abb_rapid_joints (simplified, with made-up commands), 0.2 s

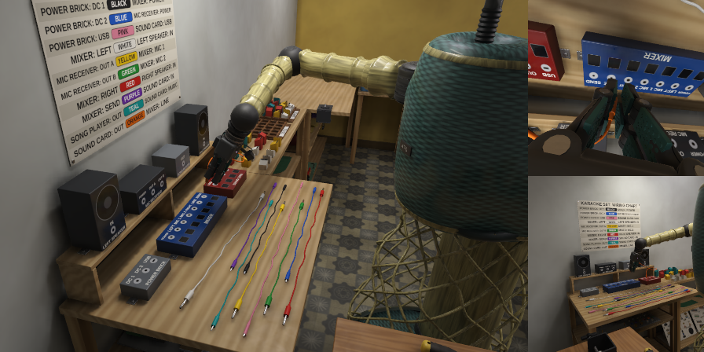R joints 90 57 79 121 57 76 -79, 718 -250 160, 44 -10 -89, 48 87 14, 10. Torso joints 670. Base. Camera 741 909 762, -14 -87 -46, -99 15 2
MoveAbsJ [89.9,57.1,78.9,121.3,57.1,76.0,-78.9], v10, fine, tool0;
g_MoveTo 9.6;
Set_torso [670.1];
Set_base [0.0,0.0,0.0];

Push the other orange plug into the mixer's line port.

MoveAbsJ [91.0,53.9,76.9,116.1,61.4,78.2,-87.9], v150, fine, tool0;
g_MoveTo 0.0;
Set_base [0.1,0.0,0.0];
